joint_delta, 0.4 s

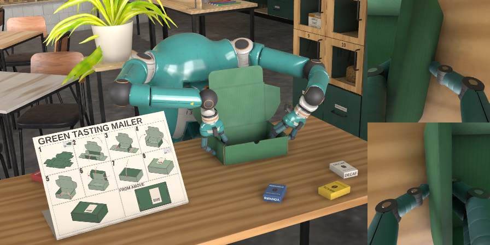R joints 103 61 -77 109 102 -76 -13, 438 -95 802, -19 19 -96, 16 97 17, 3, tips 0 -6 144, 12 15 146, -12 15 145. L joints 88 60 -59 85 114 -91 -51, 478 158 801, -42 -38 -83, -3 92 -40, 19, tips 0 9 144, 12 -23 146, -12 -33 145. Torso joints 374. Base. Camera 2121 -964 1608, -86 38 -34, 42 90 -5

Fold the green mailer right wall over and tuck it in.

R497498496501497501501497t500518491i500484494m500482492 L511501493519483494529481t500474484i500521492m500524494 B500500500
